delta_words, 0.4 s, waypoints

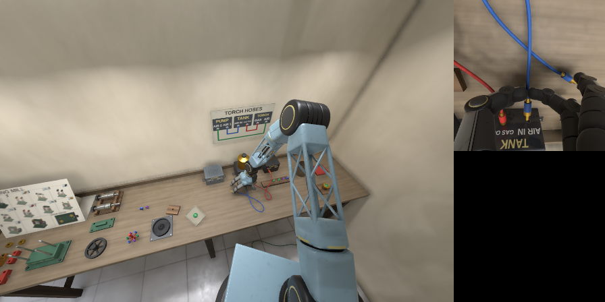R 134 975 612, -10 99 11, -97 -7 -24, 0, tips 0 -15 159, 30 95 176, 0 7 162, -30 94 177. Base. Head 15 45. Camera 1813, 0 71 71, 100 0 0

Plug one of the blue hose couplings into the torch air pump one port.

R away 1 tipaway 0t500508495i500500500m500488493r500500500
